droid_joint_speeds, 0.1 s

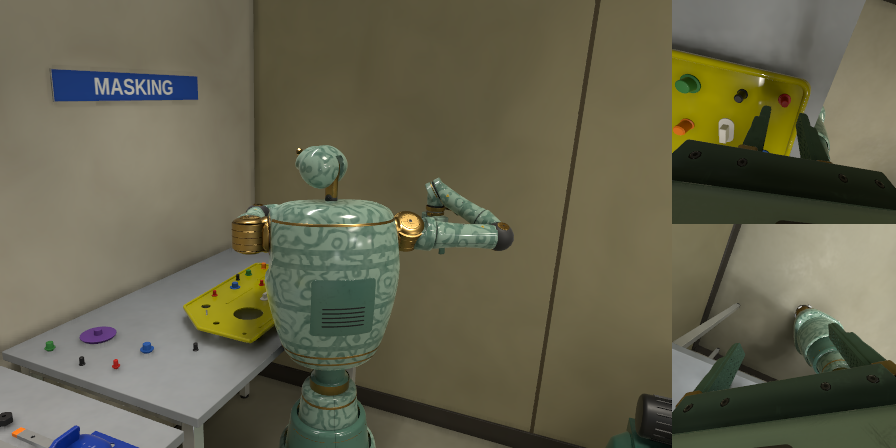R joints 134 100 -105 131 -137 145 -124, 284 -429 242, -1 0 -100, -98 -18 1, 110. L joints 92 -2 -92 66 -125 105 -1, 507 -55 115, -1 -1 -100, -58 -81 2, 34. Torso joints 336. Base. Camera -1403 291 794, 95 -20 -26, -20 -98 3

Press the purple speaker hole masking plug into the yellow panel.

[0.02, -0.03, 0.00, 0.04, 0.02, 0.02, 0.06, 0.00, 0.00, 0.06, 0.01, 0.08, 0.00, -0.01, 0.02, 0.69, 0.000, -0.012, 0.026, 0.10]
